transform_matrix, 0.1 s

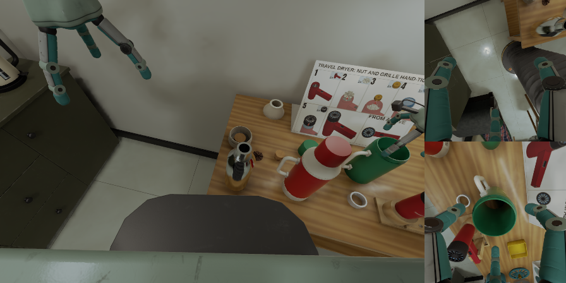R 422 -567 196, 0 -1 -100, 50 -87 1, 116, tips 0 -66 146, 57 33 146, -57 33 147. L 397 215 450, 0 0 -100, 0 -100 0, 142, tips 0 82 147, 71 -41 147, -71 -41 147. Base. Camera 97 0 656, 57 1 -82, 2 -100 0
right matrix: 0.867 0.499 0.001 0.422 0.499 -0.867 -0.005 -0.567 -0.002 0.005 -1.000 0.196; gripper: 0.116; thumb: 0.000 -0.066 0.146; index: 0.057 0.033 0.146; middle: -0.057 0.033 0.147
left matrix: 1.000 0.002 -0.003 0.397 0.002 -1.000 0.000 0.215 -0.003 0.000 -1.000 0.450; gripper: 0.142; thumb: 0.000 0.082 0.147; index: 0.071 -0.041 0.147; middle: -0.071 -0.041 0.147
base: 0.000 0.000 0.000

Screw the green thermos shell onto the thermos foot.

right matrix: 0.866 0.500 0.001 0.422 0.500 -0.866 -0.005 -0.567 -0.002 0.005 -1.000 0.192; gripper: 0.113; thumb: 0.000 -0.062 0.146; index: 0.055 0.031 0.146; middle: -0.055 0.032 0.147
left matrix: 1.000 0.002 -0.003 0.397 0.002 -1.000 -0.001 0.215 -0.003 0.001 -1.000 0.450
base: 0.000 0.000 -0.001
